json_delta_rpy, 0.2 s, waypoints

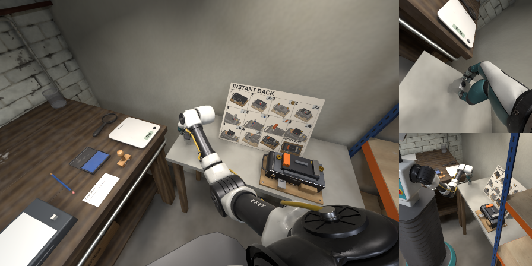R 619 -241 918, 11 -17 -98, 85 53 1, 27, tips 15 27 124, 23 69 125, 6 69 125, -9 41 57, -22 41 51. Base. Head -26 46. Camera 67 -38 1537, 62 -30 -72, -44 -90 0

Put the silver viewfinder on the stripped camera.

{"arm": {"position": {"x": -40.7, "y": -15.2, "z": 16.9}, "rotation": {"roll": 0.2, "pitch": 0.3, "yaw": 5.3}, "grip": 0.12, "thumb": {"thumb_x": 1.6, "thumb_y": 20.1, "thumb_z": -6.5}, "index": {"index_x": -1.1, "index_y": -10.1, "index_z": -2.4}, "middle": {"middle_x": 0.1, "middle_y": -11.0, "middle_z": -3.4}, "ring": {"ring_x": -0.5, "ring_y": 0.6, "ring_z": -0.5}, "little": {"little_x": 0.0, "little_y": 0.9, "little_z": -0.9}}}
